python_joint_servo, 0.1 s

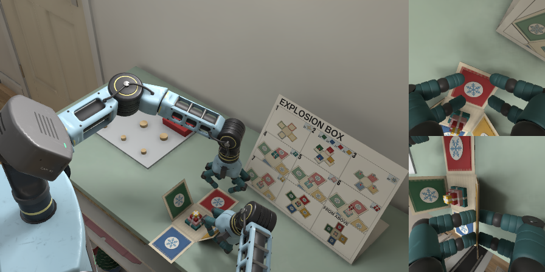R joints 69 25 -79 83 -77 71 -63, 453 37 47, -25 55 -80, 33 -73 -60, 0, tips 19 -6 108, 19 7 108, -19 7 108, -19 -6 108. L joints 98 29 -115 74 -76 75 -2, 552 180 36, -5 3 -100, 73 -68 -5, 30, tips 19 24 109, 19 -23 109, -19 -23 109, -19 24 110. Torso joints 633. Base. Camera 119 -651 1121, 30 67 -68, 92 -40 0
right.servo_j([1.213, 0.429, -1.380, 1.457, -1.338, 1.235, -1.096])
right.gripper.move(0.000)
right.move_thumb(0.019, -0.006, 0.108)
right.move_index(0.019, 0.007, 0.108)
right.move_middle(-0.019, 0.007, 0.108)
right.move_ring(-0.019, -0.006, 0.108)
left.servo_j([1.713, 0.501, -2.006, 1.285, -1.330, 1.309, -0.035])
left.gripper.move(0.030)
left.move_thumb(0.019, 0.024, 0.109)
left.move_index(0.019, -0.023, 0.109)
left.move_middle(-0.019, -0.023, 0.109)
left.move_ring(-0.019, 0.024, 0.110)
torso.move(0.633)
base.move(0.000, 0.000, 0.000)

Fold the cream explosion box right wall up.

right.servo_j([1.211, 0.430, -1.380, 1.457, -1.334, 1.240, -1.098])
right.move_thumb(0.019, 0.002, 0.102)
right.move_index(0.019, -0.004, 0.099)
right.move_middle(-0.019, -0.004, 0.099)
right.move_ring(-0.019, 0.005, 0.099)
left.servo_j([1.710, 0.486, -2.007, 1.249, -1.298, 1.336, 0.137])
left.gripper.move(0.028)
left.move_thumb(0.019, 0.023, 0.109)
left.move_index(0.019, -0.024, 0.109)
left.move_middle(-0.019, -0.023, 0.108)
left.move_ring(-0.019, 0.024, 0.109)
